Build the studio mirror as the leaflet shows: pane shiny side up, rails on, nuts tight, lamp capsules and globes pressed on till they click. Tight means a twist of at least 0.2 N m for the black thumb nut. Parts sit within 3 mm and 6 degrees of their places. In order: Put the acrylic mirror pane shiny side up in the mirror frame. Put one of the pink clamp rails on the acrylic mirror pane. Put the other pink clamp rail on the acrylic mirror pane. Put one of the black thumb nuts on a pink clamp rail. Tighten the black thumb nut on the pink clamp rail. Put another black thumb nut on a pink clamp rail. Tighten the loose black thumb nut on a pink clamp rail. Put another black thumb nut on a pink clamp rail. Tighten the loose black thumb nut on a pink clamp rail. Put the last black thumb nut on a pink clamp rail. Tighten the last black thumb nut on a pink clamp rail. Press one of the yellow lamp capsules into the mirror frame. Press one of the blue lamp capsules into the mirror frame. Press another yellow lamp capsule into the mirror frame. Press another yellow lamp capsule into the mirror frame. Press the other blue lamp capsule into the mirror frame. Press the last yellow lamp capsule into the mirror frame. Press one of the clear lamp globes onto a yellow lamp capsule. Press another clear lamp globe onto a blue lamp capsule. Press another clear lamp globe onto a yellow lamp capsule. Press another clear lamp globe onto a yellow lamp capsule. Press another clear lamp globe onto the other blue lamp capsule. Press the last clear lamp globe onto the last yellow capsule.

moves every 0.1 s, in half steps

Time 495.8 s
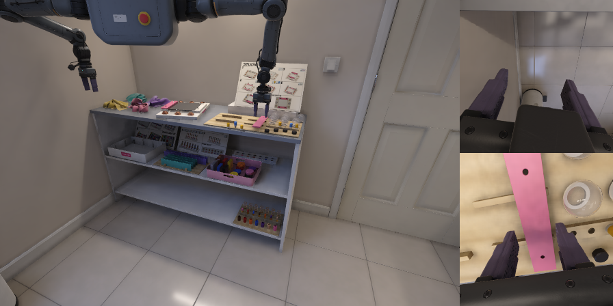C526 R543590558500600500594500465052e542458514 L284562597500600500586500448076e252461540

R498556499e515508569
R498536499e508506547
R501516498e504502522
hold
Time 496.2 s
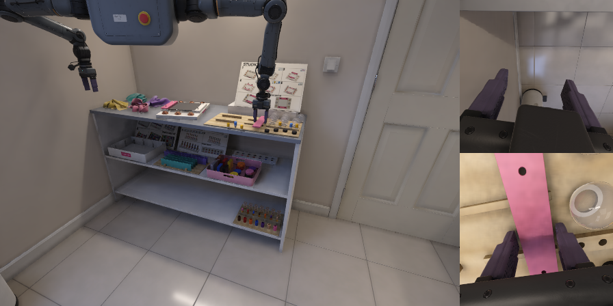C526 R543597558500600500594500465052e544460525 L284562597500600500586500448076e252461540

R500500500
R499500502
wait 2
R500500500500502500460
R500500500500502500460
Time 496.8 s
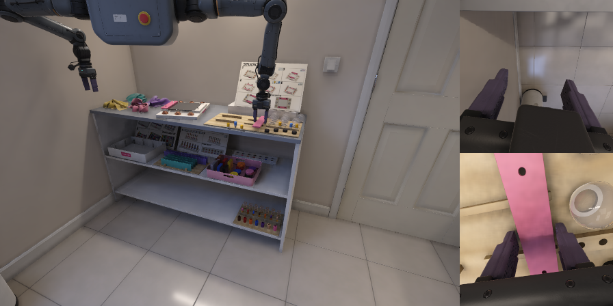C526 R543597558500600500593500464052e544460525 L284562597500600500586500448076e252461540

R500500500500500500460
hold
hold
R500500500500500500490
R500500500500500500490
R500500500500500500490
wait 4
